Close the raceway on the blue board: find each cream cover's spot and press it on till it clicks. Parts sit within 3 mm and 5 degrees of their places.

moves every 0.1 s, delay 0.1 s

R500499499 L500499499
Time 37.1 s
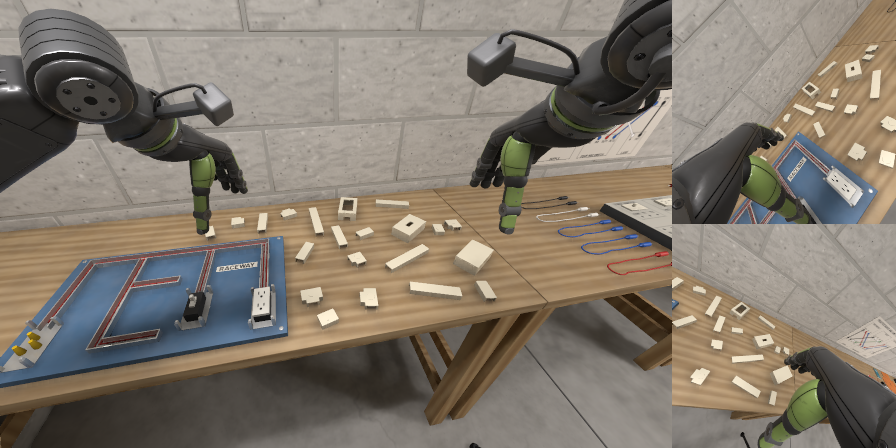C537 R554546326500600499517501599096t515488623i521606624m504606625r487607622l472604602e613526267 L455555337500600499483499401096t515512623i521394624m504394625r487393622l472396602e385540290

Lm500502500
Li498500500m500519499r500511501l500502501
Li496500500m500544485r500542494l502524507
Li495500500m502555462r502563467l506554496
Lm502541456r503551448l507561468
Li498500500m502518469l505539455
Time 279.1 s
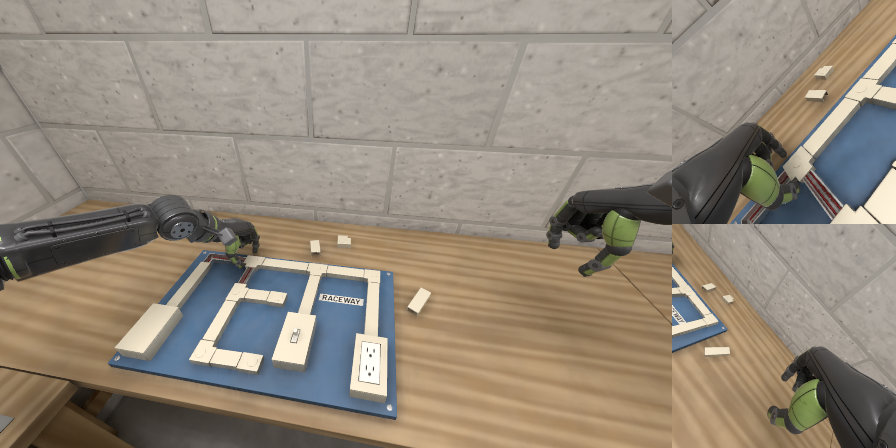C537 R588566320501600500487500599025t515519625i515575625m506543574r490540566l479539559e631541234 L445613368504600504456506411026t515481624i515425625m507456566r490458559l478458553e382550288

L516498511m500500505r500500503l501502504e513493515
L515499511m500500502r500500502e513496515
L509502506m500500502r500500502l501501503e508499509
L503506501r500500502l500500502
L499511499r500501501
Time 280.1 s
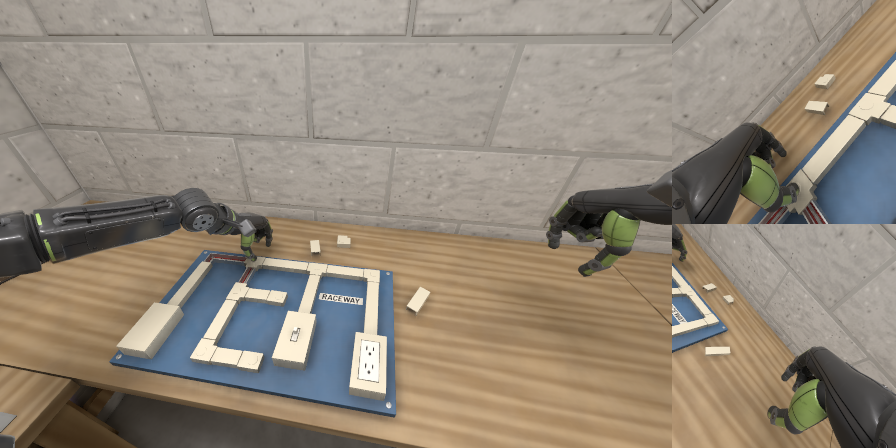C536 R588566320500600501487499599025t515519625i515575625m506543574r490540566l479539559e631541236 L452613374504600504455506411026t513482624i515425625m506457574r490460566l479461560e388549297

L497515500
L497507499t503498502
L498499500501501500500t502500501i500501500
L504492502501505500500t502494500i501508499l500500499
L513487504501511500500t501485497i502517497m500500497r500500497l501500497
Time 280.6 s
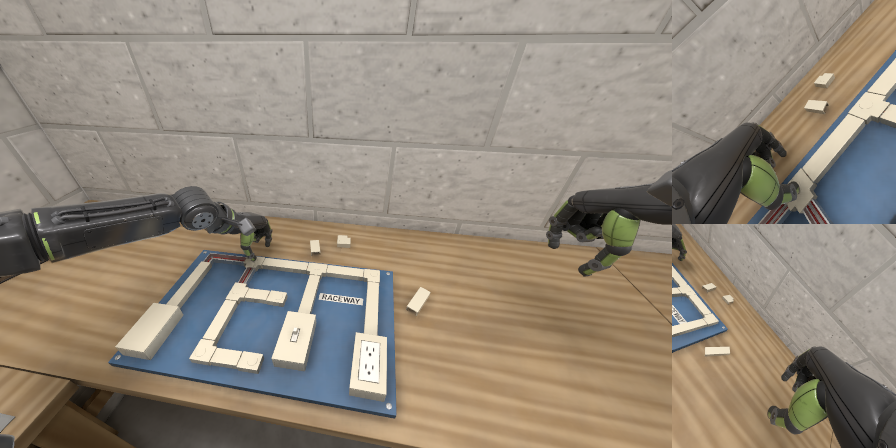C537 R588566320501600500487500599025t515519625i515575625m506543574r490540566l479539559e631541234 L452613373504600503454504411025t515481625i515425625m506457574r490460566l479461560e388548295

L526486508501521500500t500499500i500501500m500500501r500500501l501500500
L537491512501531500500t499505500i499494501m500500501r500500501l500500501
L544495516501536500500
L546499517501538501500
L546502516501538500500
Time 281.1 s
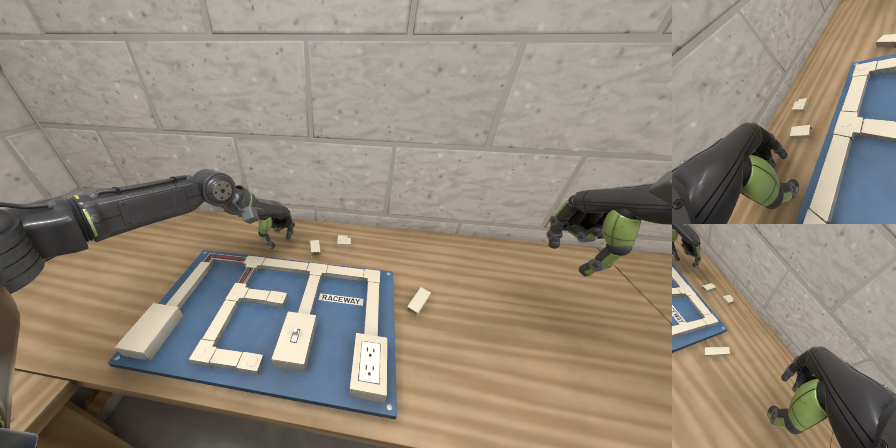C537 R588566320501600501487500599025t515519625i515575625m506543574r490540566l479539559e631541234 L467608379505600502422505438022t515479624i515428625m506457574r490460566l479461559e399551305

L542504514501535500500
L529508509501525500500
L517512504501515500500
L505510502501506500500
hold
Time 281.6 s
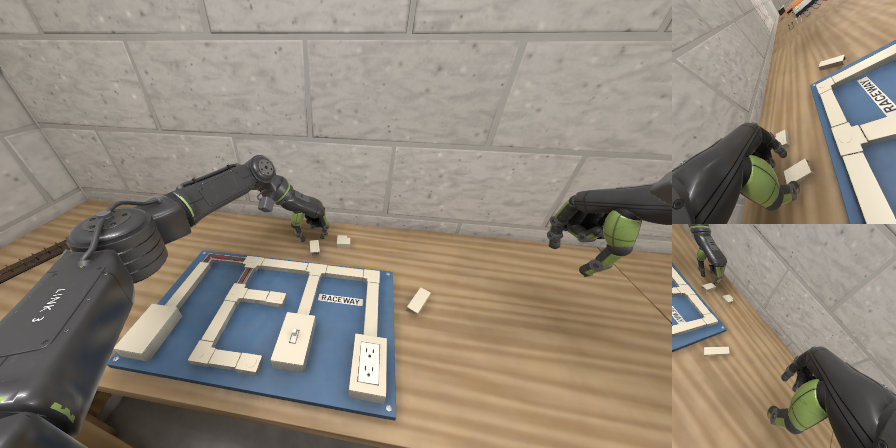C537 R588566320500600500487500599025t515519625i515575625m506543574r490540566l479539559e630541234 L486613384505600499401505487023t515480624i515427625m506457574r490460566l478461560e426561318

hold
hold
hold
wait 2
L498499499
hold
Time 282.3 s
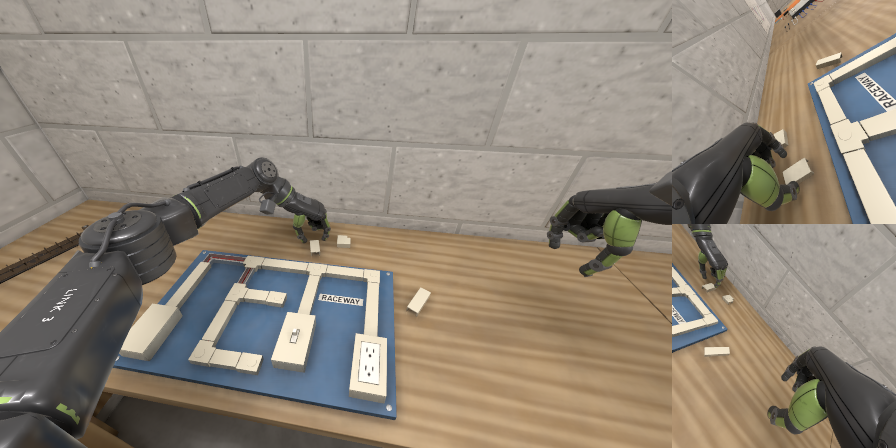C537 R588566320500600500487500599025t515519625i515575625m506543574r490540566l479539559e631541234 L486614385505600500401505487023t515480624i515427625m506457574r490460566l478461560e426561318

hold
hold
L500504498500500499500
L500509498
L499512499e504504502
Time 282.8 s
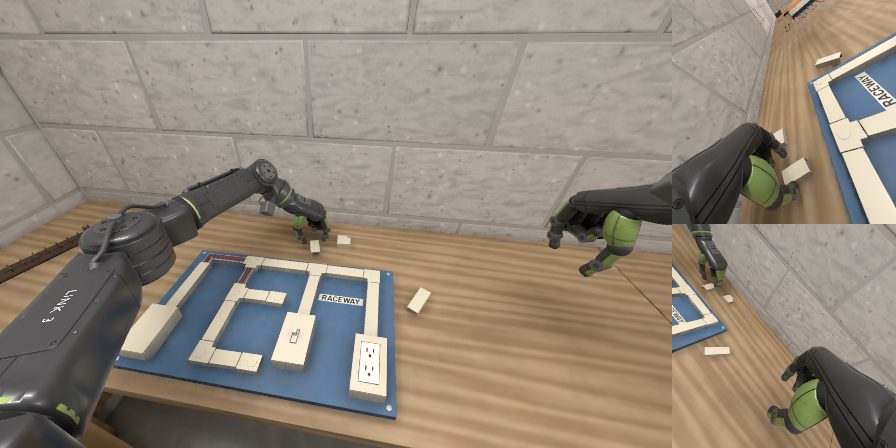C537 R588566320500600500487500599025t515519625i515575625m506543574r490540566l479539559e631541234 L486615385506600500401506487023t515480624i515427625m506457574r490460566l478461560e426561318

L499512499t500496500i500505500
L499508499
L499505499t500496500i500505500
Lt500496500i500505500
Li500505500
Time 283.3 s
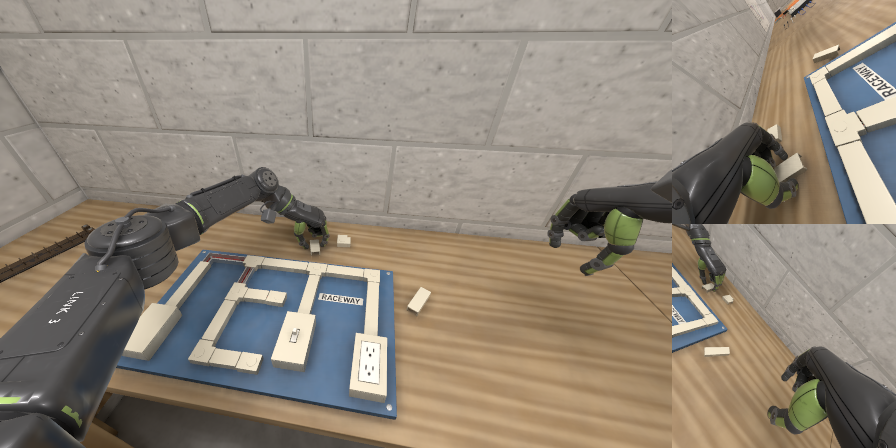C537 R588566320500600500487500599025t515519625i515575625m506543574r490540566l479539559e631541234 L486620385506600500401506487017t515476624i515432626m506457574r490460566l478461560e427563318

Lt500497500i500506500
Lt500497500i500506500
Lt500499500i500503499
Lt501494499i501506498m500500499r500500499l501500499
Lt501489497i502510496m500500497r500500497l501500497
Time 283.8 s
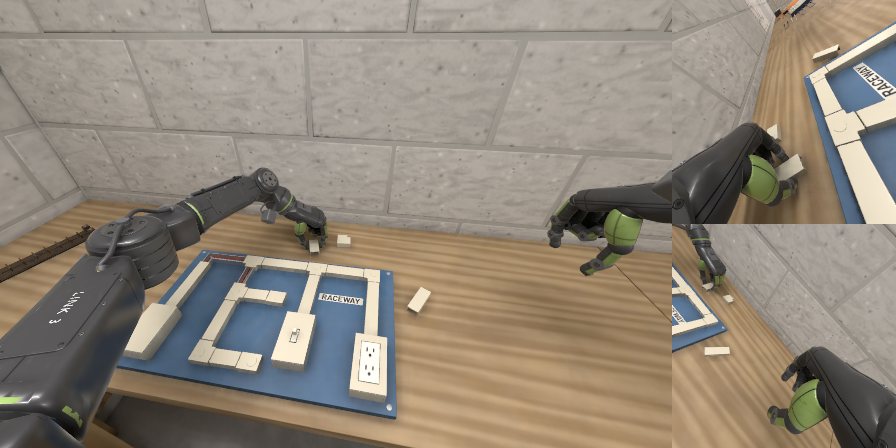C537 R588566320500600500487500599025t515519625i515575625m506543574r490540566l479539559e631541234 L486620385506600500401506487013t515475624i515436626m506457574r490460566l478461560e427563318

Lt501487497i501511497
L499497499t501487497i501511497m500500497r500500497l501500497
L499488498m500500497r500500497l501500497
L497477496500501500500m500500497r500500497
L487467489500503500500m500500497r500500497l500500498
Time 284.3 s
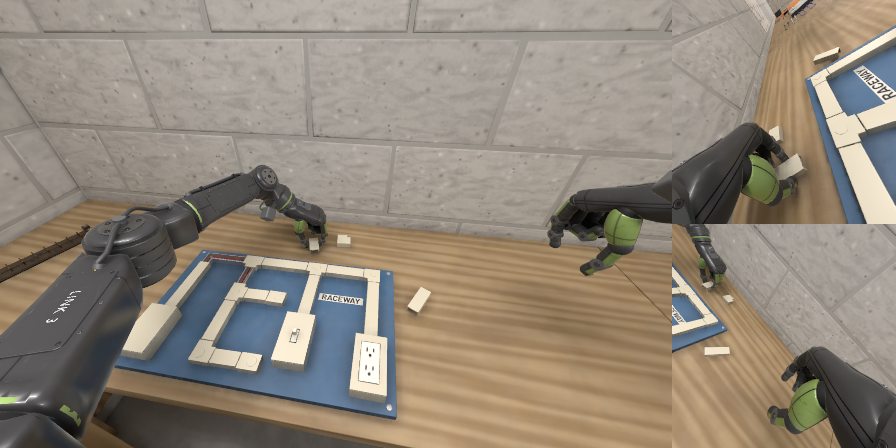C537 R588566320500600500487500599025t515519625i515575625m506543574r490540566l479539559e631541234 L486617385506600500401506487011t515473624i515437625m506456570r490460561l480461555e426562318

L475464479499505500500m500500497r500500497l500500498
L461474470499508500500e457486484
L453487463500510500500m500500497r499499498l500499498e452493478
L449495461500510500500e451499473
L449500460499511500500m500500497e456502471
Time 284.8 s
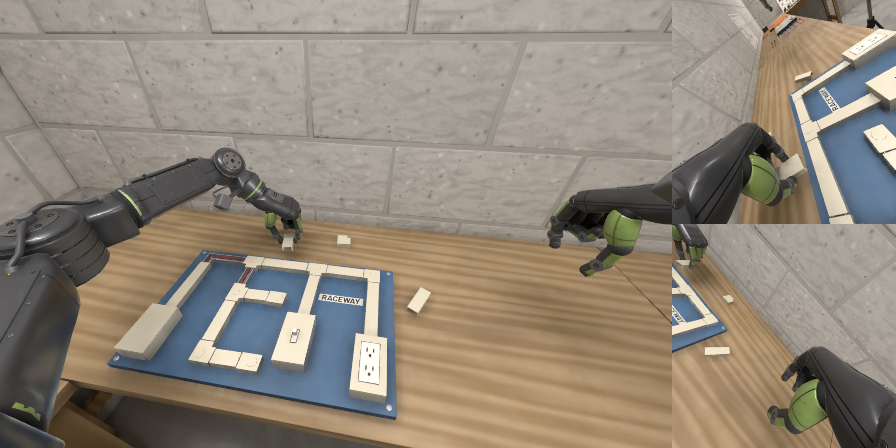C537 R588566320500600500487500599025t515519625i515575625m506543574r490540566l479539559e631541234 L468604371505600499400505500012t515473624i515437625m506456566r490460558l479460552e408555311

L452503462499511500500m500499498r500499499l500499499e463503471
L456507465499509500500e468504472
L470513476499506500500e480504481
L486517487499504500500r500498499l500499499
L496512495
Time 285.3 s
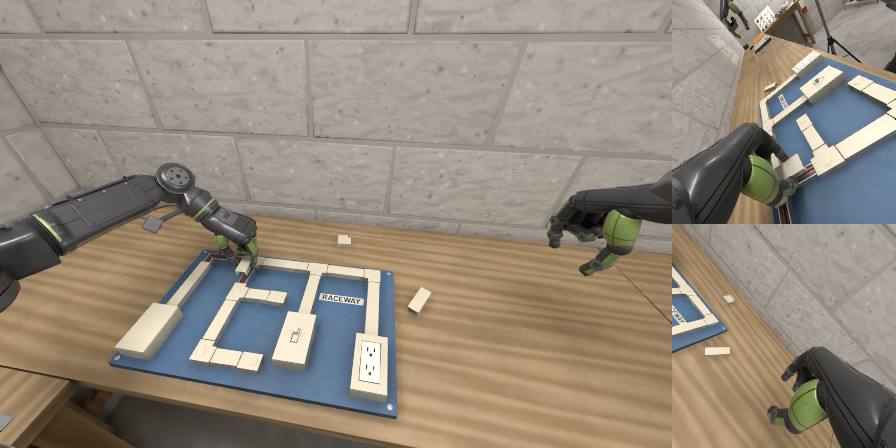C537 R588566320501600501487500599025t515519625i515575625m506543574r490540566l479539559e631541235 L447609355506600498401506515012t515473624i515437625m507455563r490458556l478459551e389557297

L499504499
hold
hold
hold
hold
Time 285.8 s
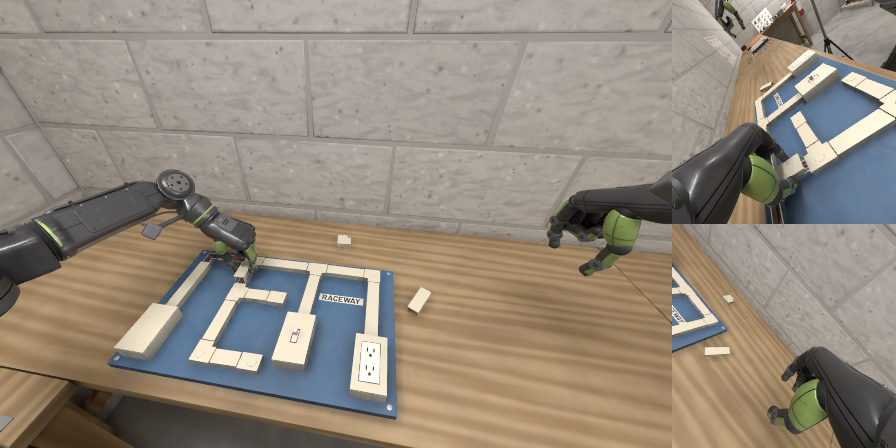C537 R588566320501600500487500599025t515519625i515575625m506543574r490540566l479539559e631541234 L446610355505600497401506516012t515473624i515437625m507455563r490457556l478458550e388558296

L500499500500500501500
L501500500501500502500
L501502499
L500503499
L499504499
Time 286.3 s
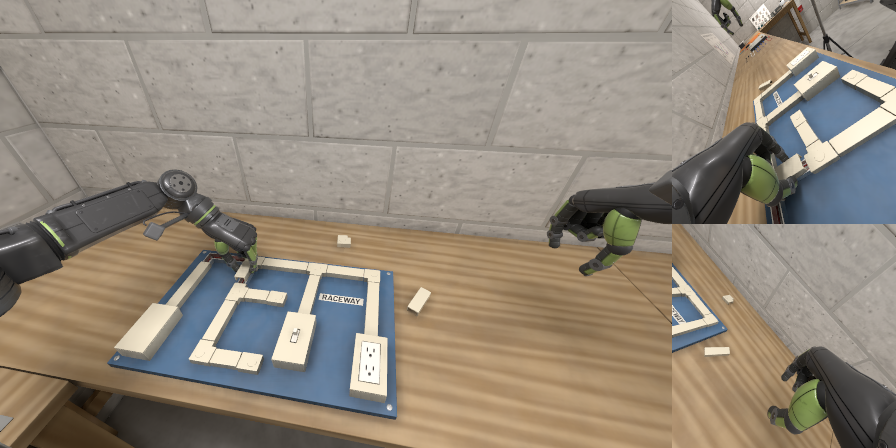C537 R588566320501600500487500599025t515519625i515575625m506543574r490540566l479539559e631541234 L447611355504600498401504516012t515473624i515437625m507455563r490457556l478458550e389558296

L500504499
L500504499
L500504499
hold
L500500499
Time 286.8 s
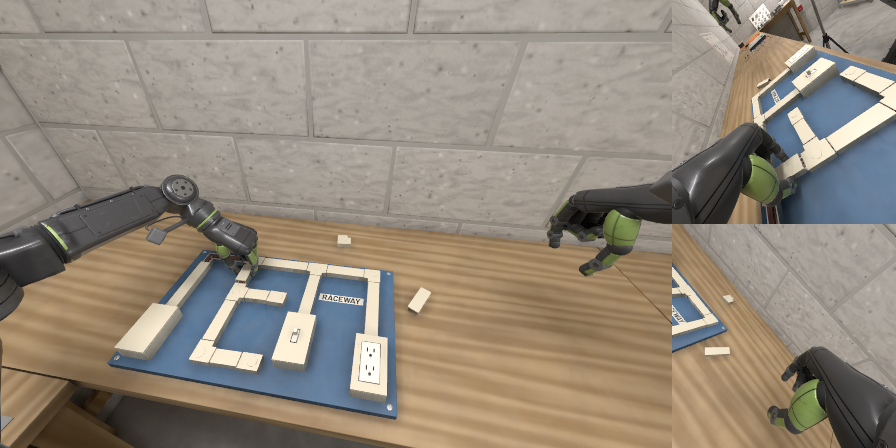C537 R588566320501600500487500599025t515519625i515575625m506543574r490540566l479539559e631541234 L447614355504600498401504516012t515473624i515437625m507455563r490457556l478458550e389559297

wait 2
L500502499t502479493i504520492m500500501r500500501l500500501
L500506499500501501500t503467486i506531485
L500511499t504464484i507534482
L500513499t504464484i506535482m500500499r500500499
L500515499i506534483
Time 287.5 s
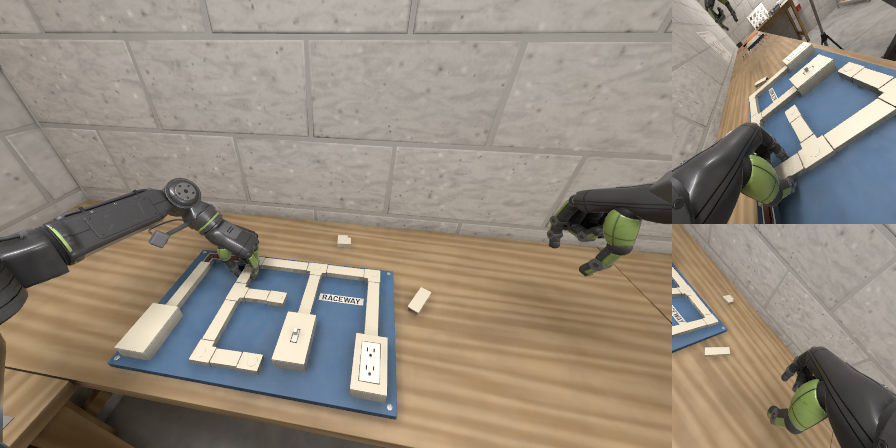C537 R588566320501600500487500599025t515519625i515575625m506543574r490540566l479539559e631541234 L447616355503600498401503517010t515472624i516438625m507455564r490457557l478458551e389560297

L499517499t504464485
L499517499
hold
hold
L499508499
L499501498t503472490i504527488
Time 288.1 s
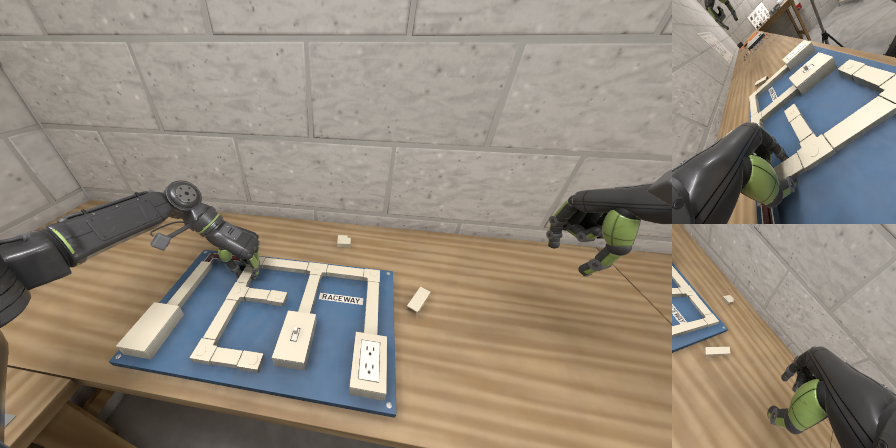C536 R588566320500600501487499599025t515519625i515575625m506543574r490540566l479539559e631541236 L447617356503600499401503516010t515472624i516438625m507455563r490457556l478458551e389561298

L500500499t501490498i501510497
L500499499t500501500i500499500
Lt499503500i499497500
L500497498t499500500i499500500
L502488498t500501500i500499500
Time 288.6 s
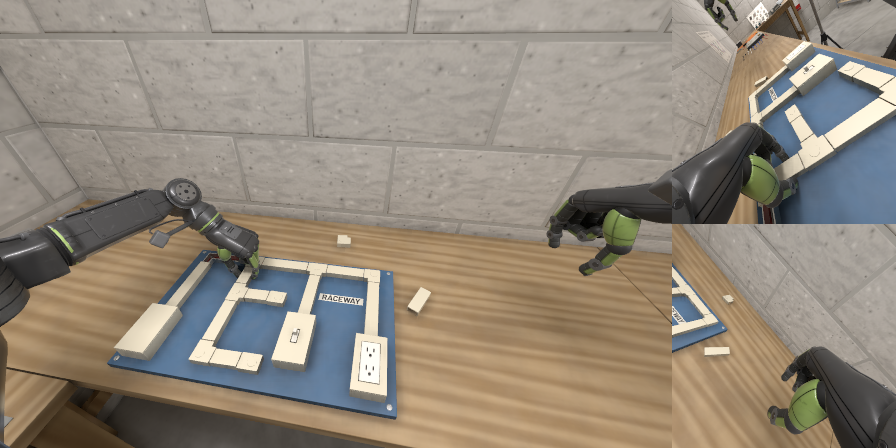C537 R588566320501600500487500599025t515519625i515575625m506543574r490540566l479539559e631541234 L447616355503600498401503517014t515475624i516436625m507455563r490457556l478458551e389560297

L509479497500501500500t500506500i500493500m500501503r500501502l500500501
L529479494500504499500i500492500m500500504r500503503l501502505e509490510
L549485492500507499500t500504500i499493500m500500506r500502506l500501503
L561492491500509500500t500501500m500500506r500501504l501502505
L565497490500510500500t500499500m500500506l501501504
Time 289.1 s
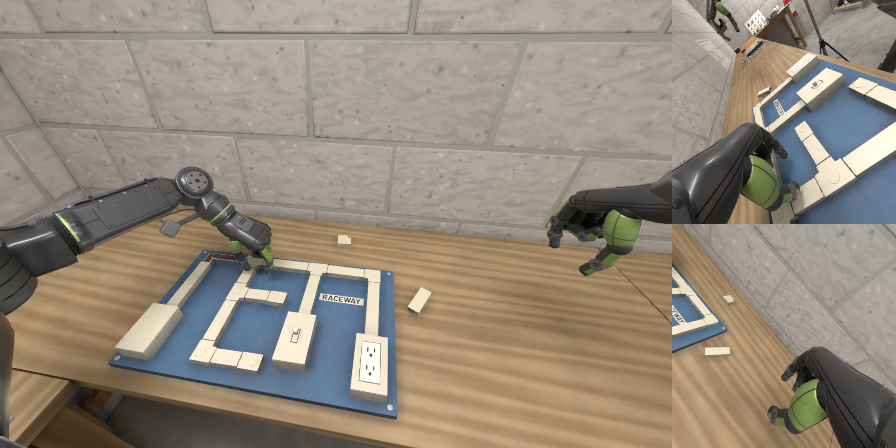C537 R588566320501600500487500599025t515519625i515575625m506543574r490540566l479539559e631541234 L462608353503600498403504524024t515481624i515428625m507456568r490460561l478460555e396557303

L566499489500510499500m500501505r500500502e537499526
L565499489500510499500r500500502e541497525
L565498489500510499500r500500502l500500501e546499524
L565499489500510500500r500500502l500500501e550502521
L564498489501510499500r500500502e554501519
